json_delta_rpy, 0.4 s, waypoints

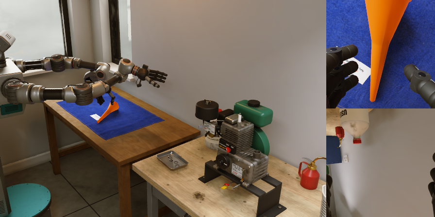R 830 -537 374, 64 -69 -34, 74 68 0, 126, tips 0 -75 145, 23 74 147, 0 74 147, -23 74 147. L 680 -60 109, 12 9 -99, 62 -78 1, 60, tips 0 40 145, 23 -37 146, 0 -37 146, -23 -37 146. Base. Camera -222 -2230 1060, 49 78 -40, 85 -53 0

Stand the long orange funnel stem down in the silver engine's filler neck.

{"right": {"position": {"x": 0.7, "y": 0.0, "z": -0.7}, "thumb": {"thumb_x": 0.0, "thumb_y": 0.1, "thumb_z": 0.1}, "index": {"index_x": 0.0, "index_y": -0.1, "index_z": 0.1}, "middle": {"middle_x": 0.0, "middle_y": -0.1, "middle_z": 0.1}, "ring": {"ring_x": 0.0, "ring_y": -0.1, "ring_z": 0.1}}, "left": {"position": {"x": 7.0, "y": 7.4, "z": -52.0}, "rotation": {"roll": 0.0, "pitch": -0.1, "yaw": -0.1}, "grip": 0.47, "thumb": {"thumb_x": 0.0, "thumb_y": -0.8, "thumb_z": 0.0}, "index": {"index_x": 0.0, "index_y": -0.6, "index_z": 0.3}, "middle": {"middle_x": 0.0, "middle_y": -0.6, "middle_z": 0.3}, "ring": {"ring_x": 0.0, "ring_y": -0.6, "ring_z": 0.3}}, "base": {"forward": 0.0, "left": 0.1, "turn_left": 0.0}}
